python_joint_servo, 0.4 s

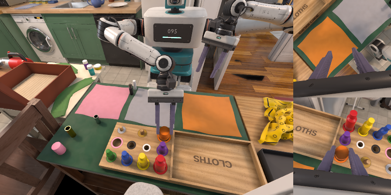R joints 106 7 -110 81 -105 61 72, 620 30 80, 57 10 -82, 17 -99 0, 41. L joints 122 65 -88 139 109 -85 42, 332 181 178, 28 -19 -94, -56 -83 0, 62. Torso joints 205. Base. Camera 913 46 553, -69 -19 -70, -22 97 -5
right.servo_j([1.850, 0.121, -1.912, 1.407, -1.834, 1.064, 1.252])
right.gripper.move(0.041)
left.servo_j([2.133, 1.128, -1.533, 2.421, 1.909, -1.483, 0.738])
left.gripper.move(0.062)
torso.move(0.205)
base.move(0.000, 0.000, 0.000)

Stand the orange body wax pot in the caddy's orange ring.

right.servo_j([1.839, 0.120, -1.919, 1.409, -1.849, 1.057, 1.263])
right.gripper.move(0.032)
